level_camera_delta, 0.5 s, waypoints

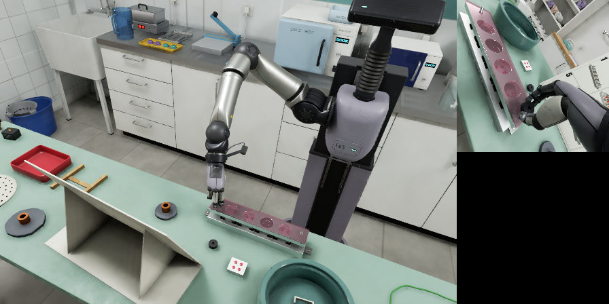R 6 686 658, 0 100 0, -2 0 -100, 19, tips 14 23 104, 20 55 105, 5 55 104, -8 34 53. Base. Camera 765, 3 61 79, 100 -5 0

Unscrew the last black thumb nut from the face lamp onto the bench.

R500499498500367500484t501519494i499493499m500493498r500500497 B500500500
